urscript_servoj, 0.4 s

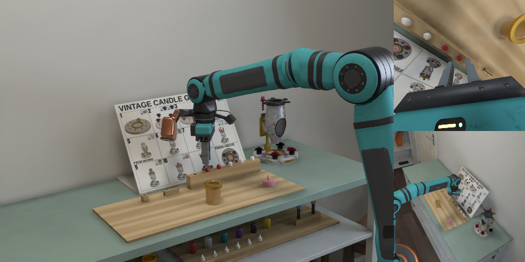R joints -22 10 94 0 75 -39, 710 258 896, 0 0 -100, -87 49 0, 28. Camera -759 833 1424, 90 -34 -27, -36 -93 -4
servoj([-0.3786, 0.1827, 1.6410, -0.0016, 1.3117, -0.6767])
rq_move(191)

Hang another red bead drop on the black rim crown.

servoj([-0.3783, 0.1900, 1.6837, -0.0016, 1.2620, -0.6769])
